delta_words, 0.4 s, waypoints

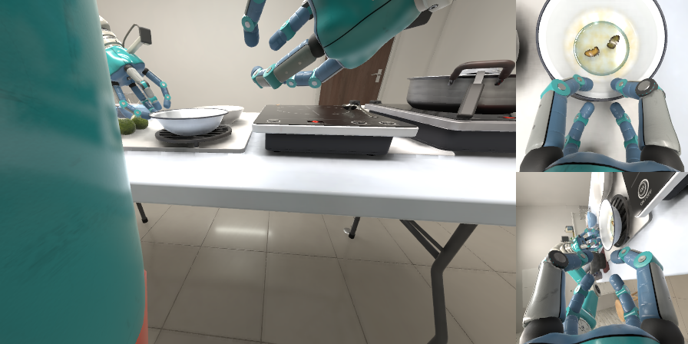R 13 -31 232, -61 28 74, -41 68 -60, 34, tips 0 -24 123, 23 0 123, 0 24 123, -24 0 123. L -238 45 425, 54 84 -5, 53 -39 -75, 34, tips 0 24 123, 24 0 123, 0 -24 123, -25 0 123. Camera 875, 0 44 90, 100 0 0

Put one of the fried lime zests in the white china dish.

R left 1 tipaway 0 open 1t500500500i500500500m500500500r500500500 L left 9 up 17 away 2 tipaway 0 open 1t500500500i501500500m500500500r502500499
